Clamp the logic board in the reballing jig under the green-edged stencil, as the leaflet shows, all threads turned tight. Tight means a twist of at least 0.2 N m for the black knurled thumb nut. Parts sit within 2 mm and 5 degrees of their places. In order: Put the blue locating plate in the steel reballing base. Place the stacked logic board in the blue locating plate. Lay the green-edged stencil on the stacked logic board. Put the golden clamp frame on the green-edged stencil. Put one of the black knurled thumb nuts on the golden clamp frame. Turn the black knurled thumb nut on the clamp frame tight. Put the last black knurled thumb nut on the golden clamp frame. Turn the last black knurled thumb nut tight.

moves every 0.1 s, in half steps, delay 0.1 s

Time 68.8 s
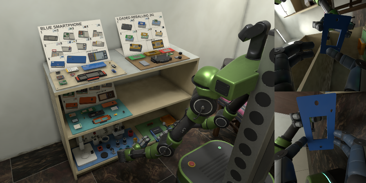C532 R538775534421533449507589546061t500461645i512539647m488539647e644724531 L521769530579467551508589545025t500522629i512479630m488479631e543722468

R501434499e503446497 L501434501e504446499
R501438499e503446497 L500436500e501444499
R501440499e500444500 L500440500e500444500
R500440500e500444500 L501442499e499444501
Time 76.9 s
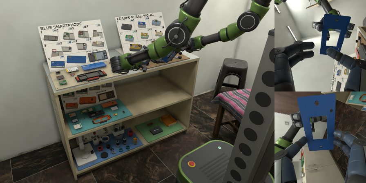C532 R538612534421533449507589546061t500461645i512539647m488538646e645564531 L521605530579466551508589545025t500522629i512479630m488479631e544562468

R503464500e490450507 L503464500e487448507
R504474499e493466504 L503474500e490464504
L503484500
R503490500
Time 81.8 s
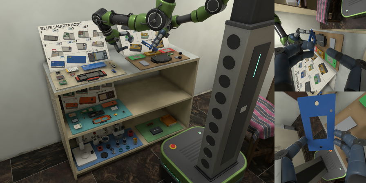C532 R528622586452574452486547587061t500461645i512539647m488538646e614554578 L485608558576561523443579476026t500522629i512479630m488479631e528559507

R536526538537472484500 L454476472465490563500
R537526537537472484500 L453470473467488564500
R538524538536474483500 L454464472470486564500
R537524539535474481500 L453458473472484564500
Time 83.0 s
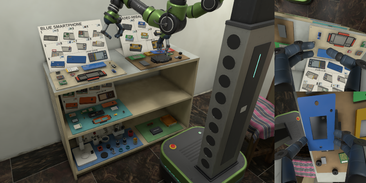C532 R545635606492599491456505590061t500461645i512539647m488538646e608551579 L465594547501600500418501443026t500522629i512479630m488479631e542562502

R516506518515490489500
R512502510
R507500504504498496500
hold
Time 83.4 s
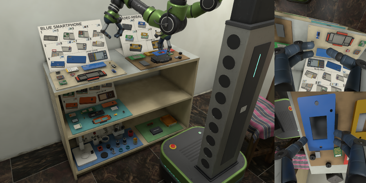C532 R548636609498600498452501587061t500461645i512539647m488538646e607550579 L465594547500600500418500443026t500522629i512479630m488479631e542562502

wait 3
L503498500
L504498499
hold
L504498499
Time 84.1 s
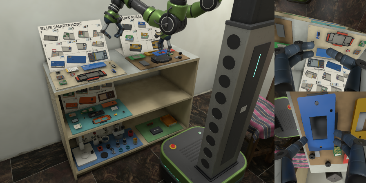C532 R548636609499600499452500587061t500461645i512539647m488538646e607550579 L465594547500600500418500443026t500522629i512479630m488479631e543562502

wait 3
R504500502500500503500
hold
R506500503
hold
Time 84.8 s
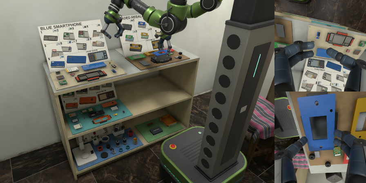C532 R548637610498600499452500587061t500461645i512539647m488538646e607550579 L466594547500600500418500443026t500522629i512479630m488479631e543562502

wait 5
R504498499
hold
hold
hold
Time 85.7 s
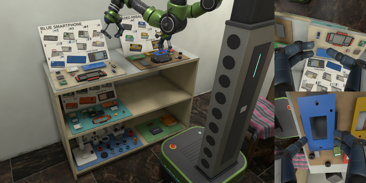C532 R548637610498600499452500587061t500461645i512539647m488538646e608551579 L466594547500600500418500443026t500522629i512479630m488479631e543562502

hold
R501500499
R501504499
R501506499
R501510499
R501512499
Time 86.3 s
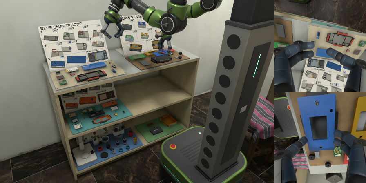C532 R548638610498600499452500587061t500461645i512539647m488538646e607550580 L466594547500600500418500443026t500522629i512479630m488479631e543562502

R501514499
R503514500
R503512500
R503512500
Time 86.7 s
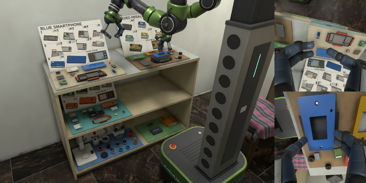C532 R548640610498600499452500587061t500461645i512539647m488538646e606549581 L465594547500600500418500443026t500522629i512479630m488479631e543562502

R501512499
R501512499
R501512499
R501514499
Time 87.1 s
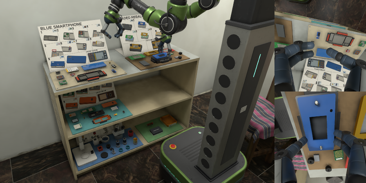C532 R548643610498600499452500587061t500461645i512539647m488538646e605548581 L466594547500600500418500443026t500522629i512479630m488479631e543562502

R503512500
R503508500
R503498497
Rm500489499
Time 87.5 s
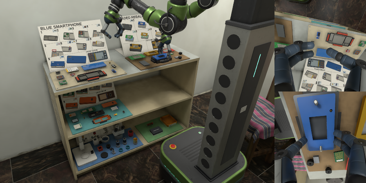C532 R548644610497600499452500588061t500460645i512538646m488538645e604548582 L466594547500600500418500443026t500522629i512479630m488479631e543562502

hold
R503498500
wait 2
Rt500513499i500489499m500491500
Rt500505500i500496500m500496500
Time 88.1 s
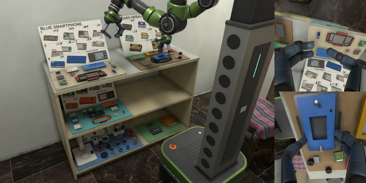C532 R548644610497600499452500587061t500460645i512538647m488538646e604548582 L466594547500600500418500443026t500522629i512479630m488479631e543562502

Rt500499500i500501500m500501500
Rt500498500i500502500m500502500
Rt500497500i500503500m500503500
Rt500497500i500504500m500504500
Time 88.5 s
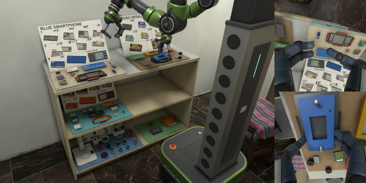C532 R548644610497600499452500587065t500458645i512540647m488540646e604548582 L466594547500600500418500443026t500522629i512479630m488479631e543562502

Rt500495500i500506500m500506500
Rt500497500m500506500
Rt500498500i500502500m500503501
hold
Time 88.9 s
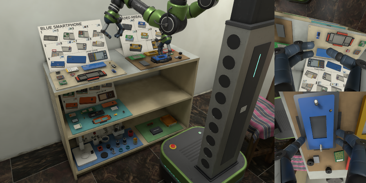C532 R548644610497600499452500587075t500454645i512545647m488546647e604548582 L466594547500600500418500443026t500522629i512479630m488479631e543562502

hold
Rm500499500
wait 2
R501492499
R501486499
R503472497
R503462497
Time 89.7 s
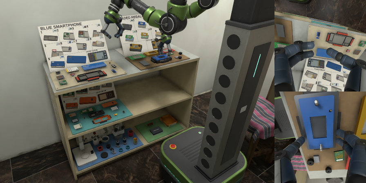C532 R548642610497600499452500587075t500454645i512545647m488545647e605549581 L465594547500600500418500443026t500522629i512479630m488479631e543562502

R504464499
R503470500
hold
hold
